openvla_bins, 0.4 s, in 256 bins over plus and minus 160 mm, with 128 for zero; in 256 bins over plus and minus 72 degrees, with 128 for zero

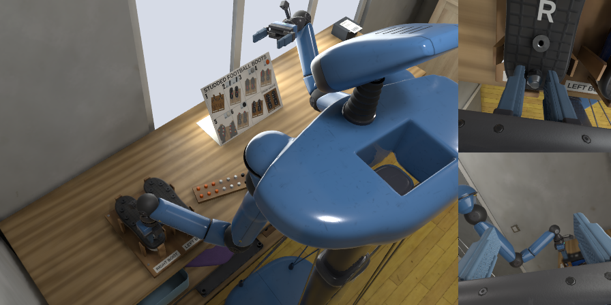R 136 -395 1512, -63 51 -59, -77 -34 54, 94. L -279 310 1591, -4 61 79, 75 -50 43, 26. Base. Camera 2388, 4 -61 -79

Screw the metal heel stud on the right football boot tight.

128 128 128 128 128 128 255 128 128 128 128 128 128 34 128 128 128
